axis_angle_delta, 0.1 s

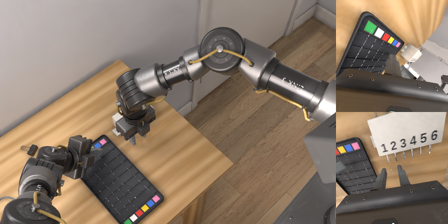R 599 -42 841, 0 0 -100, -6 -100 0, 30. L 647 77 842, 7 -69 -72, 34 -66 67, 0. Camera 118 326 1915, 38 -39 -84, -71 -70 1

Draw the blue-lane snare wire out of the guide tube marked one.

right position: 0.0 0.0 -0.2; rotation: -0.10 -0.42 -0.90 0.2
left position: 0.0 -0.2 -0.2; rotation: -0.67 0.23 0.70 0.7; gripper: 0.0
